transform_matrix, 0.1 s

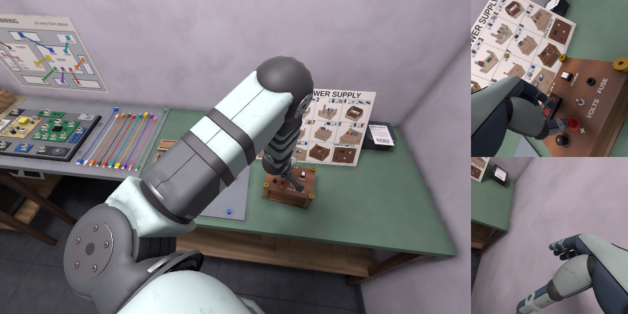R 331 -454 549, 0 0 -100, 100 0 0, 81, tips 13 -10 103, 18 89 104, 3 90 105, -11 90 102. L 537 217 114, 1 0 -100, -99 -12 -1, 10, tips 12 -23 105, 13 -56 106, 5 -37 62, -8 -34 55. Base. Head 43 52. Camera 108 50 764, 45 42 -79, 69 -73 0
right matrix: 0.000 1.000 -0.001 0.331 1.000 0.000 0.002 -0.454 0.002 -0.001 -1.000 0.549; gripper: 0.081; thumb: 0.013 -0.010 0.103; index: 0.018 0.089 0.104; middle: 0.003 0.090 0.105; ring: -0.011 0.090 0.102
left matrix: 0.124 -0.992 0.011 0.537 -0.992 -0.124 0.001 0.217 0.000 -0.011 -1.000 0.114; gripper: 0.010; thumb: 0.012 -0.023 0.105; index: 0.013 -0.056 0.106; middle: 0.005 -0.037 0.062; ring: -0.008 -0.034 0.055
base: 0.000 0.000 0.000
head: 0.757 0.906

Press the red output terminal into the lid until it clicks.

right matrix: 0.000 1.000 -0.002 0.332 1.000 0.000 0.002 -0.454 0.002 -0.002 -1.000 0.549
left matrix: 0.124 -0.992 -0.003 0.543 -0.992 -0.124 0.002 0.219 -0.003 0.002 -1.000 0.111; thumb: 0.013 -0.023 0.105; index: 0.012 -0.055 0.106
